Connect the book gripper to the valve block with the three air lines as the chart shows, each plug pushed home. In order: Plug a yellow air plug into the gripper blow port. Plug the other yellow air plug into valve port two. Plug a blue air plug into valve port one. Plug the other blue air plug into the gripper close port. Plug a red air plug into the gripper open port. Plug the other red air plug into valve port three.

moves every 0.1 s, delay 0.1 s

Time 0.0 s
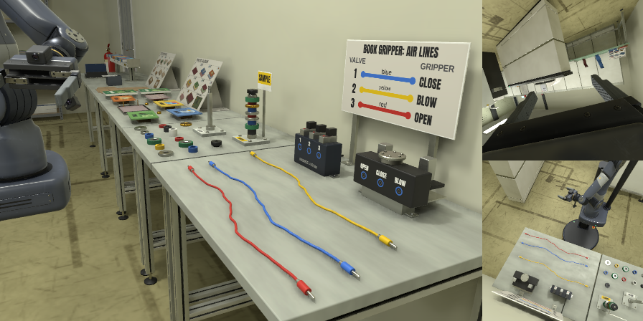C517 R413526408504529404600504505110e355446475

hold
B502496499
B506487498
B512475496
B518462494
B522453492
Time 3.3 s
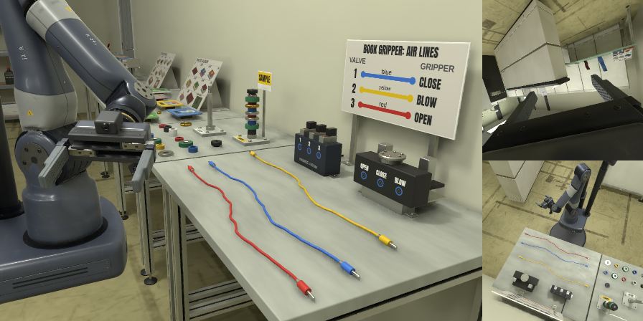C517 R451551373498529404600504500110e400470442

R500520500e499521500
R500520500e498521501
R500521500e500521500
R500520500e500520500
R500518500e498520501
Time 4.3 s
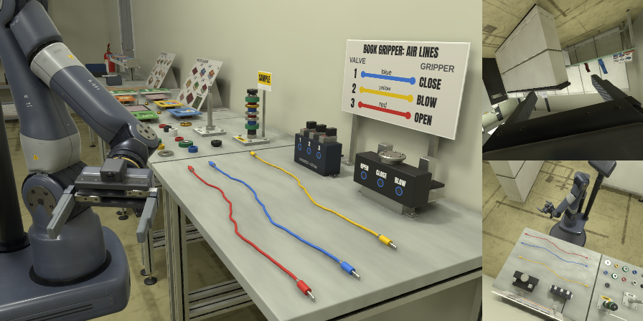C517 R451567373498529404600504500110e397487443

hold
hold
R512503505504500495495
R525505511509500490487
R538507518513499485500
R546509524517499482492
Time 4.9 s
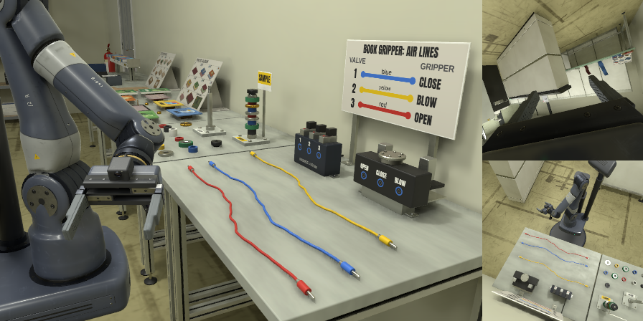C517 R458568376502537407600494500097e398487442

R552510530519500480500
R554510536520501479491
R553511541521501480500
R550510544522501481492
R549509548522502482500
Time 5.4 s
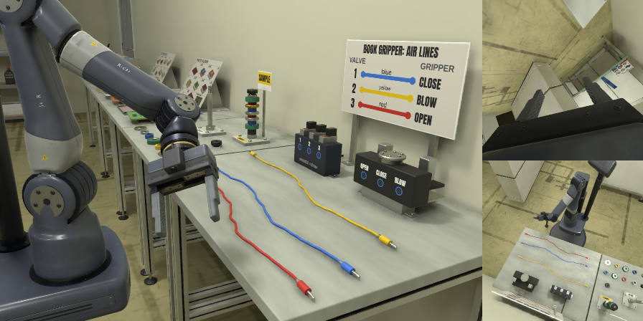C517 R485574395520563425591460490076e406486440

R547508550522503483493
R544507551521503485500
R542507554522503486493
R540507557522504487500
R537506557522504488493
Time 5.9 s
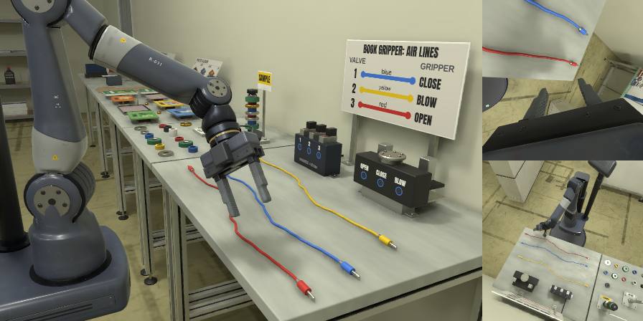C517 R508577420535578449577445468058e415487441

R535506559522504489500
R532506560522505489493
R530506562523505490500
R528505562523505492493
R525504563523505493500
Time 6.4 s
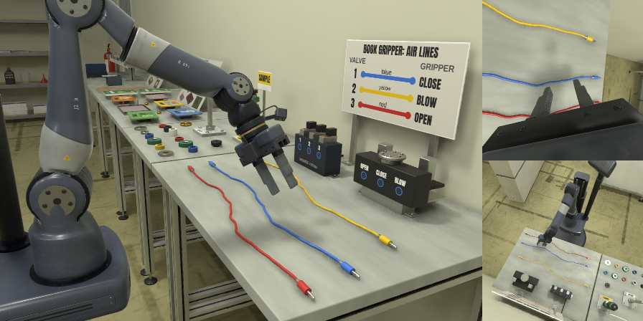C517 R528581456550585481560451437040e429489446

R522504563523505493493
R520505565523505494500
R518505564523505495494
R514505560522505497500
R511505557521505498496
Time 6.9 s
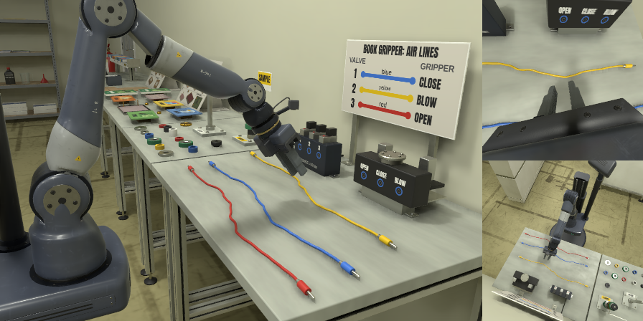C517 R539584490558581511548476416023e440493455

R509505548518504498500
R507505538515503498500
R504503526510502499500
R502501517507501499500
R501500508
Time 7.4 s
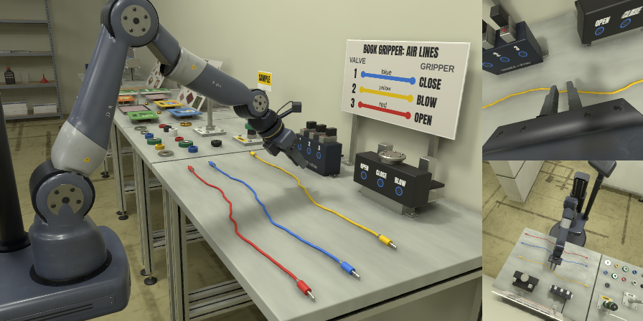C517 R543586512562574527542498409019e445496461

hold
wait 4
R499499499
hold
hold
hold
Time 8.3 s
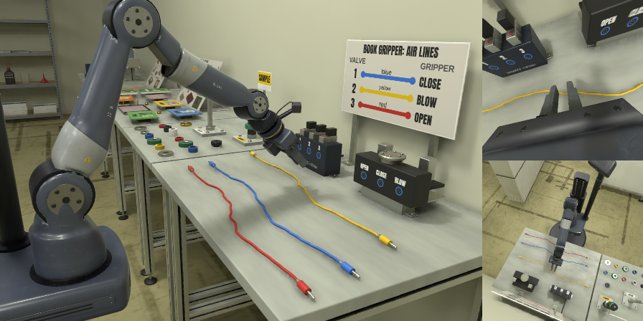C517 R543586513562573529542500409019e445496461

R504499488500506500504
R510499476500512500513
R515500464501518500500
R518500457500523500504
R519499454500525500500
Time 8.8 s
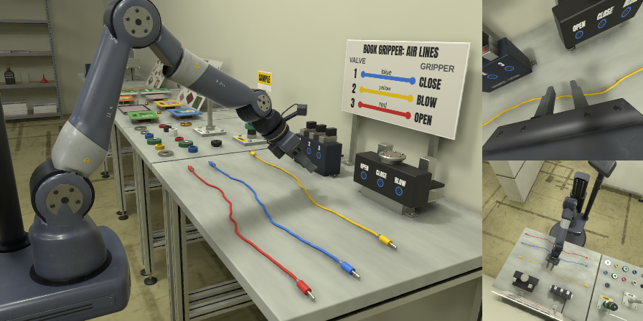C517 R549586499567573513518500402036e446497459

R519499452500525499500
R519499451500525499500
R519499450499526500500
R519499452499526500500
R518499453499525499500
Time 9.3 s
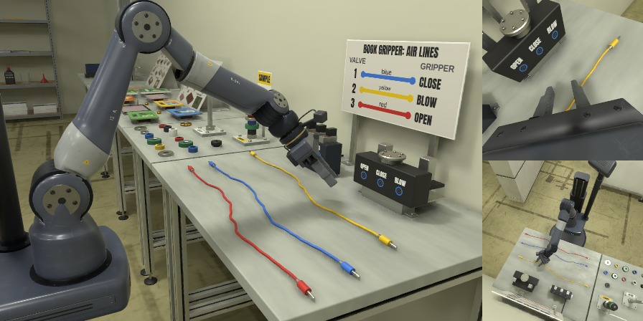C517 R560586473566573481471500404036e453500457

R517500452499525499500
R516502453500525500500
R516504454500525500500
R515505457499523500500
R512505465499519499500
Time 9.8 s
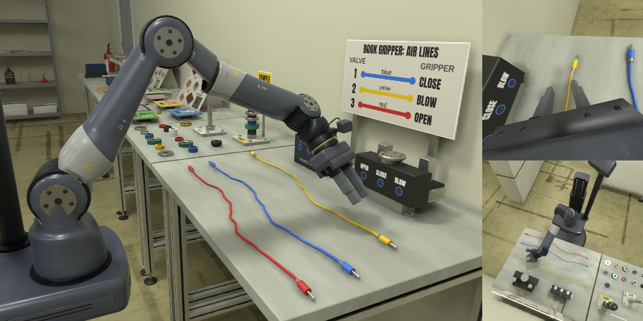C517 R568588448550573453432500427036e465507455

R509504471500516499500
R506503479500511500500
R504501487499507500500
R501500493
hold
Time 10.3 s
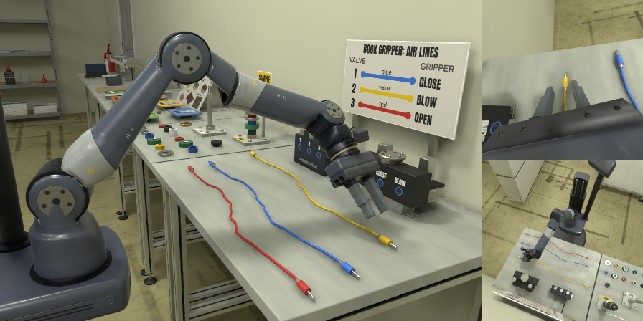C517 R572589438541572444419500441036e471513454

hold
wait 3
R500499501
hold
R499500500
hold
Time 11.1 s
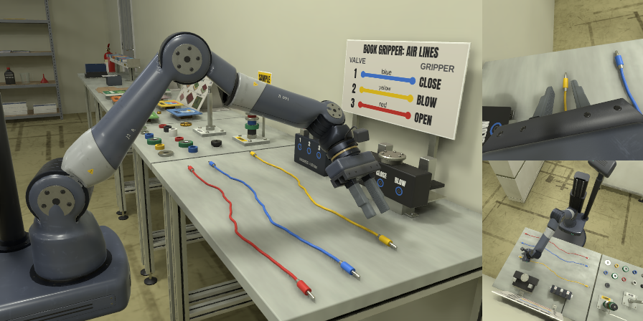C517 R572590438541572444420500441036e472513454

hold
R502507495501502500500
R504515490501503500500
R505518489500503500500
R504515492
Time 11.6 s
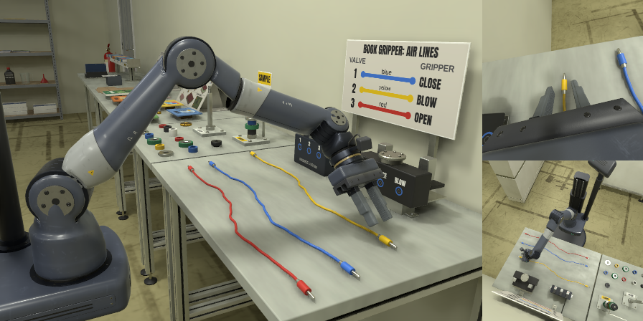C517 R573594435539573443418500443036e474515454

R503514494500501500500
R502511494500501500500
R501507496
R501505497
hold
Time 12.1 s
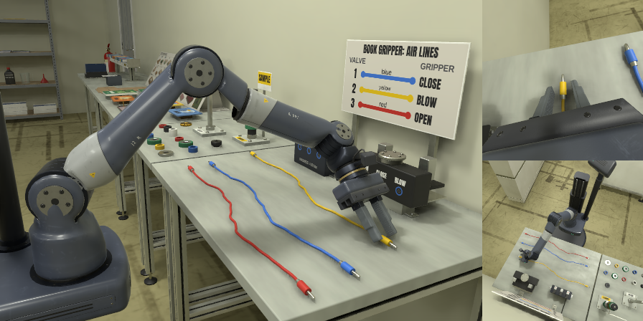C517 R575601433538572443417500444036e478519453

hold
hold
R498500501500500500494
R498501501500500500486
R499501500
R499501500500500499474
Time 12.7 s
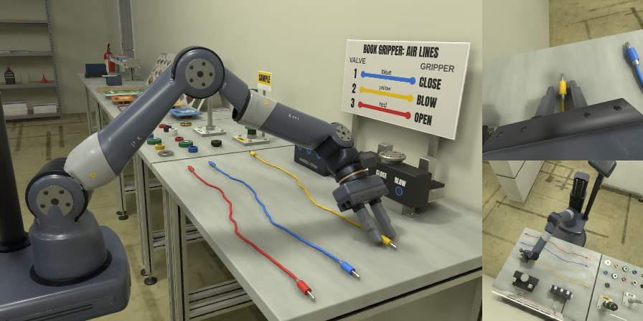C517 R575602433538572442417500444022e478520453

hold
R499500500500500500500
R499500499
R499498500500499500500
R501490503500494500500
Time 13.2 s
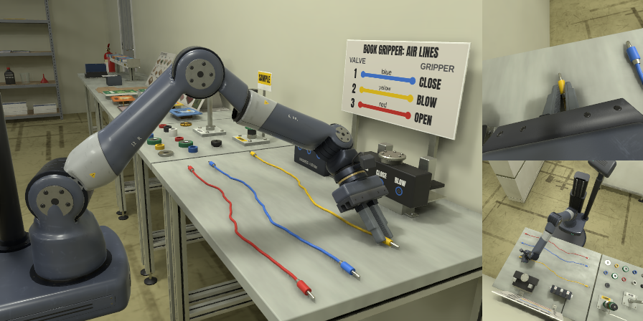C517 R575602433539572442417500444013e478520453

R503480506500488500500
R505474509501482500500
R506475511501477500500
R505480512500475500500
R504484512500474500500
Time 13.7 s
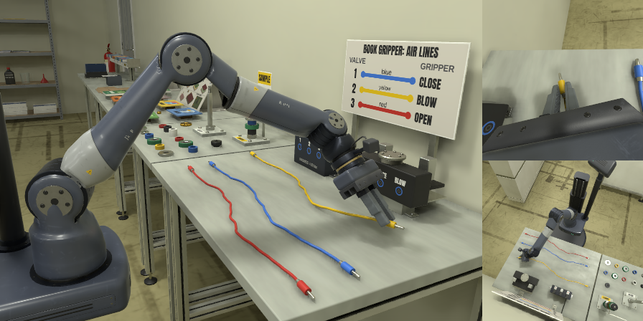C517 R577591438554572457438500422012e470510450

R504486511501474500500
R504487511501474500500
R503487511500475500500
R503487512500475500500
R504489514500474500500
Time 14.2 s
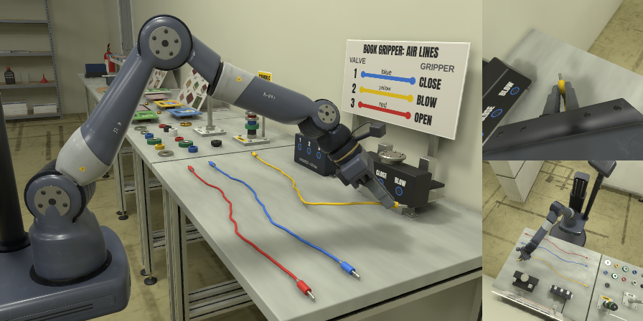C517 R580584444568573487481500402012e463504444

R506491517500474499500
R507492519501474499500
R506494519501476500500
R505494518500479500500
R504496515500483500500
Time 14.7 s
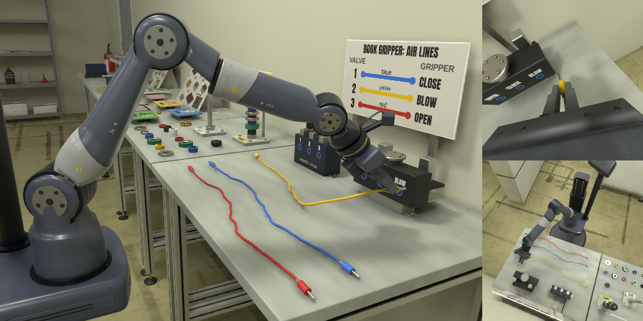C517 R583580453567572519527500404013e466506441

R502497511500487500500
R501498506500492500500
R500498503500496500500
hold
hold
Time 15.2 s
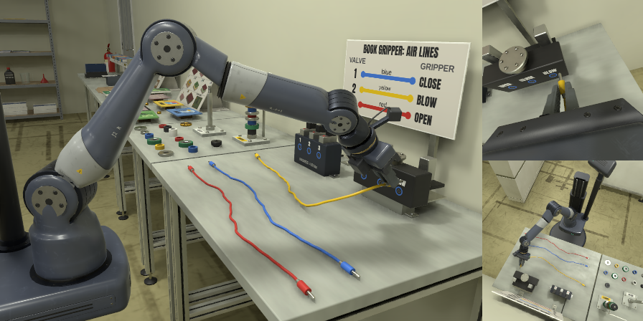C517 R584579458563572529542500409013e468508440

hold
R498507504
R496514508
R496516510
R497514509
R499512508
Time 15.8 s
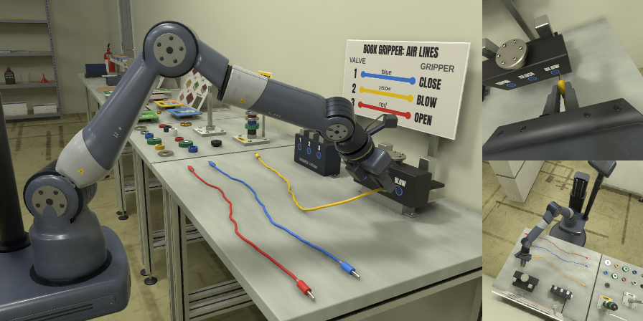C517 R584584461563572530543500410012e469508441

R501509507
R504504505
R505501503
R504499502
R503499502
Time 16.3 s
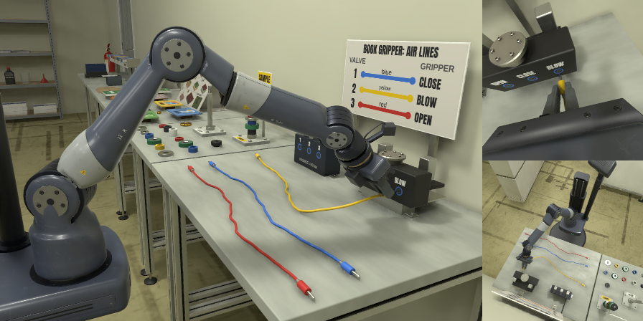C517 R585588464563572530543500410012e471511443

R502499501
R502499501
R503498501
R503499501
hold
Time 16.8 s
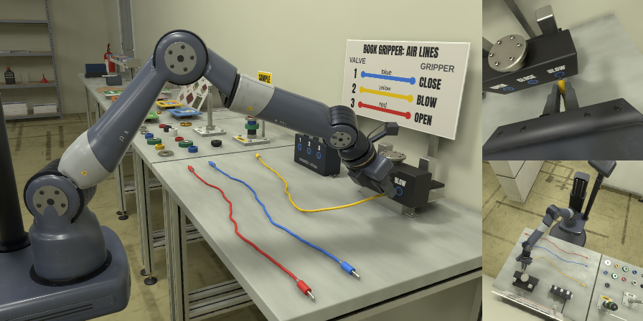C517 R587588465562572530543500410012e473512444

R500499500
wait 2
R501499500
R503499501
R505499502
R506499503
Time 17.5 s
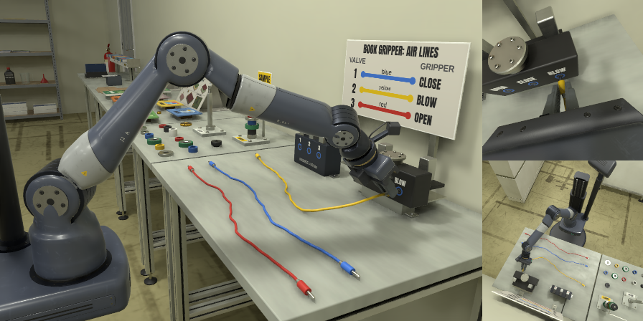C517 R588588465562573530543500410012e473513444

R506499503
R506499503
R507499503
R508499504
R508499504
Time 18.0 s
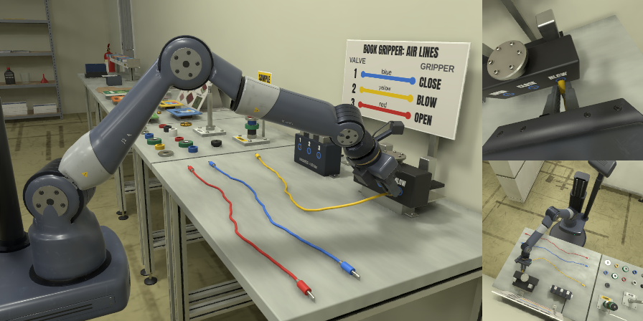C517 R590588467562573529543500410012e475515444

R507499503
hold
hold
R501500500500500499500
hold
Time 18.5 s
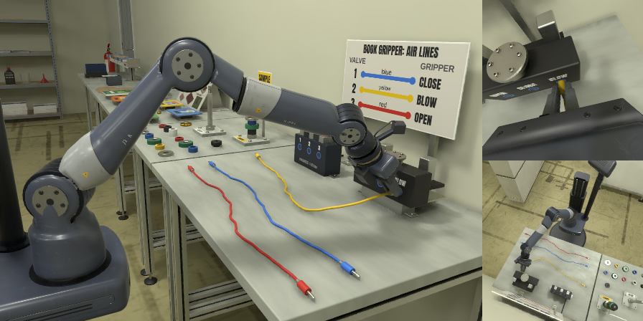C517 R590588467561574529543500410012e475515444

R501500500501500499500
R501499501
hold
hold
R500499500501501498500
R499499500
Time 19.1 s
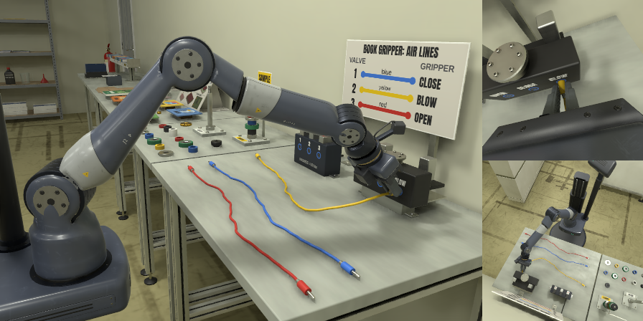C517 R590588467562573529543500410012e475515444

R499499500500500499500
hold
hold
R499499500500500500512
hold
hold
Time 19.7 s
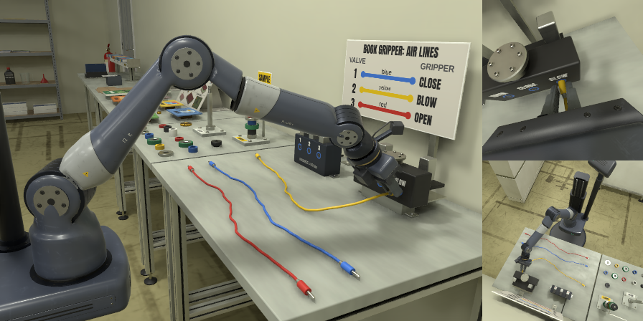C517 R590588467563572529542500409025e475514444

R499499499
R495493498500499500508
R489481497500498500500
R480474506500494499504
R470477524500488500500
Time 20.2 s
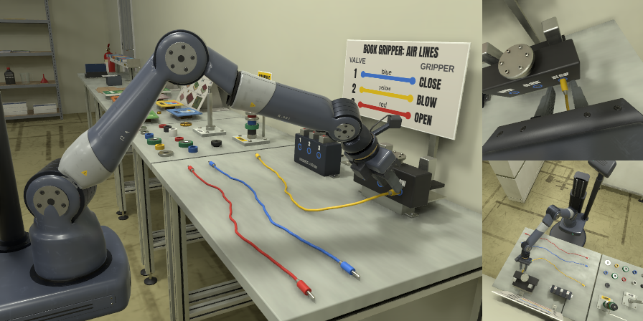C517 R586582467562572532546500411036e470510444

R465486541500484500500
R465493550500482500500
R466498553500483500500
R465499555501484500500
R465499554501485500500
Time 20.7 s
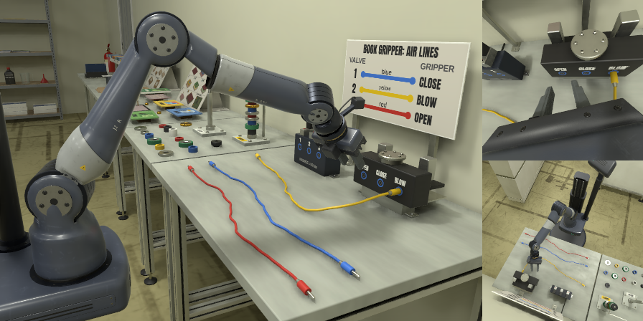C517 R567578494550572549571500429036e461503450

R466500552500486501500
R466499553500486500500
R466499553500486500500
R466499553500486500500
R467499552501486500500
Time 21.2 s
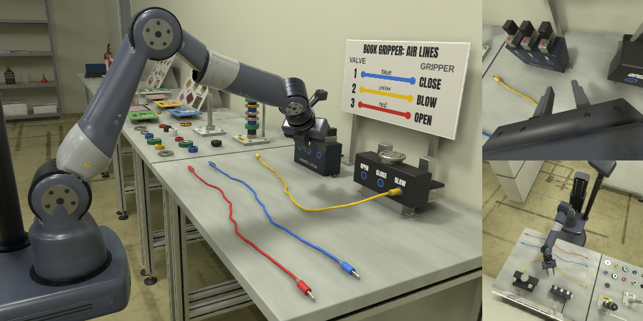C517 R549578523535572560586499450036e456502459

R466499553501486500500
R467499551500486500500
R466500552500486500500
R465502551501486501500
R467507549501486500500
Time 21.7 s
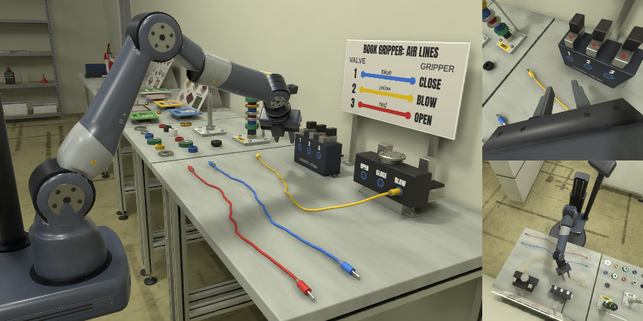C517 R531579552518572567596500474036e454504470

R469515547500486500500
R473519540500488500500
R478519532501490500500
R484514523501492500500
R489509515501495500500
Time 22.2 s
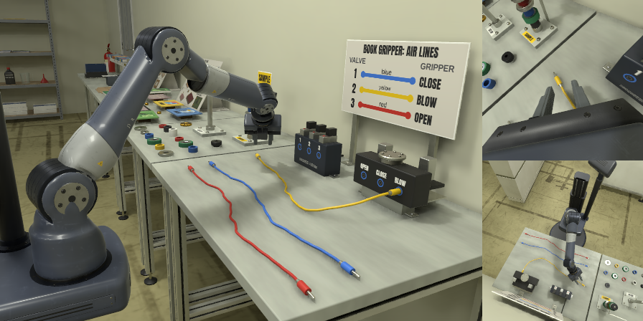C517 R519587572505572569600500493036e456510479

R493505508501497500500
hold
R500499499500500500500
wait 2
R499499499
hold
R499499498
hold
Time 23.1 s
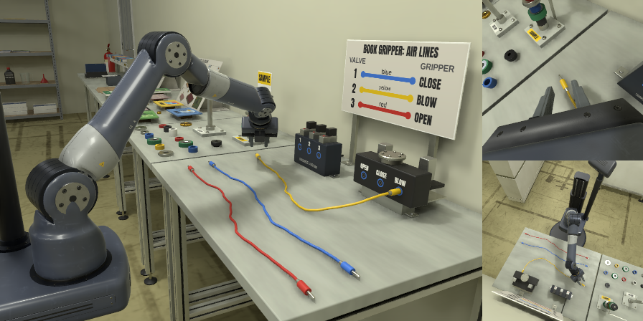C517 R516590575502572570600500497036e457512482

hold
hold
R500507504500499500500
R500514509
R500517511500499500500
R499515509
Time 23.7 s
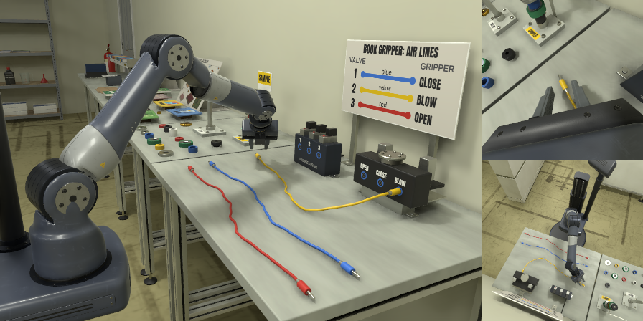C517 R516594577501572570600500498036e459516485

R499512507
R499510504
R500507502
R500504501
R500502500
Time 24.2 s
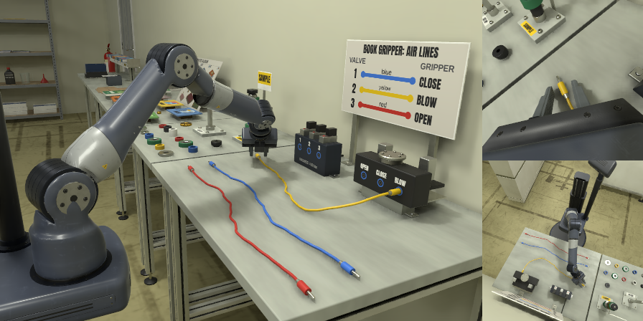C517 R516600581501572570600500498036e460519488

hold
hold
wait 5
R500499499500500500494
R500501498500499500486
R499502498
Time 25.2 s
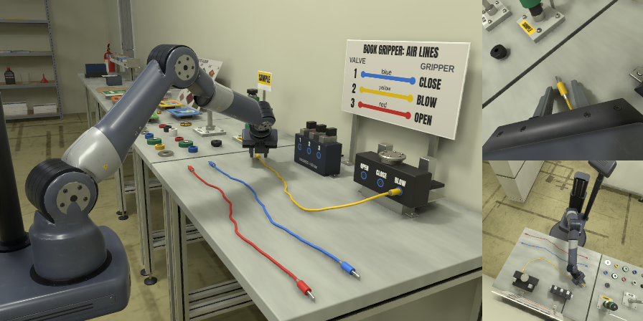C517 R517601581501572570600500498032e460520488

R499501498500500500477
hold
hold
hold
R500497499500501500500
